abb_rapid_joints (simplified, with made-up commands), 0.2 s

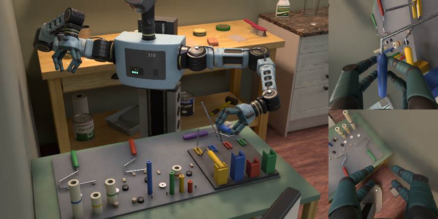R joints 123 75 -74 132 -79 103 -30, 382 -262 341, 53 -3 -85, -5 -100 0, 37, tips 19 -27 131, 19 27 131, -19 27 131, -19 -27 131. L joints 75 103 -86 95 -14 62 68, 447 409 193, 53 -78 -34, 10 45 -89, 16, tips 19 14 130, 19 -18 130, -19 -18 130, -19 14 130. Torso joints 648. Base. Camera 1762 555 950, -85 -24 -46, -27 96 -1
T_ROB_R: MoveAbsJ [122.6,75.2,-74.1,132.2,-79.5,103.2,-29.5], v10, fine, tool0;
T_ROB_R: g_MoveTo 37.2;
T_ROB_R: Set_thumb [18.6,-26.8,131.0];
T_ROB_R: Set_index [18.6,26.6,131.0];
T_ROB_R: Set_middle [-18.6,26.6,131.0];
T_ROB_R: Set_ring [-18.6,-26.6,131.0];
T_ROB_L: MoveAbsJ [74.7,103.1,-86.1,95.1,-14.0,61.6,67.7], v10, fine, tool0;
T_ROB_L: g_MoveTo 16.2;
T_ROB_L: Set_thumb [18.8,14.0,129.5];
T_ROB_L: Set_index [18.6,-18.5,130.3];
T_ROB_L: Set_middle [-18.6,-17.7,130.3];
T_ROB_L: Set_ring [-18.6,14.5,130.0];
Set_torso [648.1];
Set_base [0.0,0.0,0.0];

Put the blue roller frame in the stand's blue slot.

T_ROB_R: Set_thumb [18.6,-26.1,130.9];
T_ROB_R: Set_index [18.6,27.0,130.7];
T_ROB_R: Set_middle [-18.6,27.0,130.7];
T_ROB_R: Set_ring [-18.6,-27.1,130.7];
T_ROB_L: MoveAbsJ [73.8,100.6,-91.6,88.6,-1.4,65.7,64.9], v150, fine, tool0;
T_ROB_L: g_MoveTo 1.3;
T_ROB_L: Set_thumb [18.8,2.3,124.7];
T_ROB_L: Set_index [18.6,1.6,122.3];
T_ROB_L: Set_middle [-18.6,7.3,118.3];
T_ROB_L: Set_ring [-18.6,-9.5,118.0];
Set_base [-0.1,0.1,0.0];
